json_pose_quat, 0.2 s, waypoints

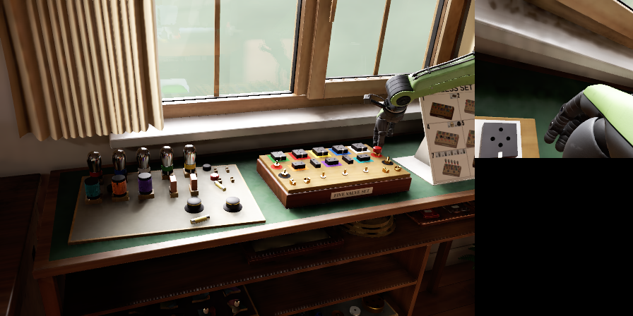R 371 -591 77, 5 5 -100, -54 -84 -7, 24, tips 13 29 124, 24 68 125, 6 68 125, -10 40 65. Base. Camera 1162 401 569, -28 -86 -43, -96 29 3
{"arm": {"position": [0.371, -0.591, 0.077], "rotation": [0.030, -0.958, 0.285, -0.019], "gripper": 0.024, "thumb": [0.013, 0.029, 0.124], "index": [0.024, 0.068, 0.125], "middle": [0.006, 0.068, 0.125], "ring": [-0.010, 0.040, 0.065]}, "base": [0.000, 0.000, 0.000]}

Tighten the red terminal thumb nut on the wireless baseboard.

{"arm": {"position": [0.370, -0.583, 0.076], "rotation": [0.027, -0.957, 0.287, -0.018], "gripper": 0.039, "thumb": [0.012, 0.014, 0.125], "middle": [0.006, 0.067, 0.125]}}
